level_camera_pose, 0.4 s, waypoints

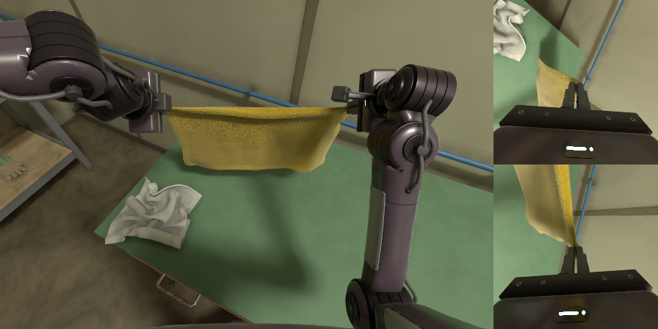R 243 356 440, -1 70 71, 0 -71 70, 4. L -192 356 439, 0 71 71, -1 -71 71, 4. Base. Head 0 52. Camera 1559, 0 79 61, 100 0 0
R561589360499570571500429570004 L452589360500571571499429571004 B500500500 E500500

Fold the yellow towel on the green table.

R561589360500571571500429571000 L452589360499572570500430572000 B431527369
